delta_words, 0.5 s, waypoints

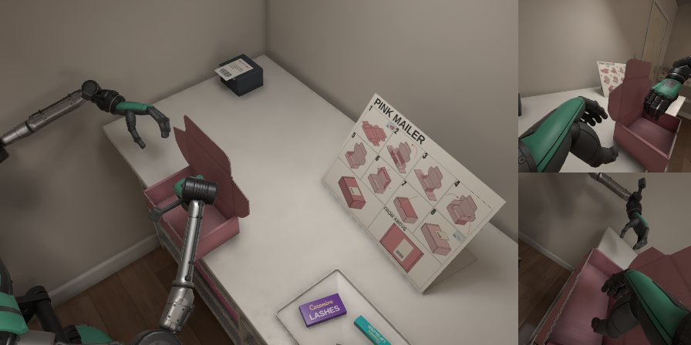R -193 928 699, 8 99 7, -51 -2 86, 50, tips 15 15 124, 21 79 126, 4 79 125, -13 80 122, -28 82 110. L -321 887 924, 40 64 -66, -91 33 -24, 53, tips 15 -13 124, 21 -81 125, 4 -81 125, -13 -82 122, -27 -84 109. Base. Camera 1820, -2 75 66, 100 2 0

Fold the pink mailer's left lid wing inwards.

R right 11 down 58 away 6 tipnear 1 ccw 3 tipright 1 open 1t500499500i500499500m500501500r500501500l500500500 L right 32 away 32 tipnear 15 ccw 15 tipleft 2 open 3t500501500i500498500m500499500r500498500l500499500 B500500500
